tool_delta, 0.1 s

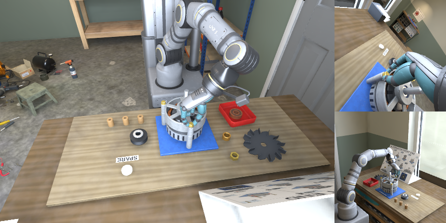R 63 397 394, 0 100 1, -99 0 -10, 2, tips 12 29 104, 13 50 105, 6 37 54. Base. Camera 527, -1 67 74, 100 1 0

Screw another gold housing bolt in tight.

R500500499500500496498t502508498i501493498m500500501 B500500500
